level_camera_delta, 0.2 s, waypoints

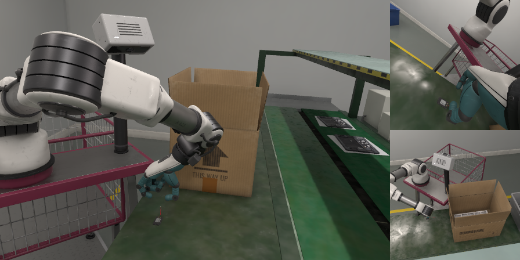R -78 431 701, 0 100 0, -99 0 17, 21, tips 17 22 107, 17 72 108, 6 44 74, -10 40 66. Camera 496, 1 31 95, 100 -5 0

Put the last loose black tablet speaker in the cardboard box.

R500525499500500499499t500500500i500499500m500500500r500500500
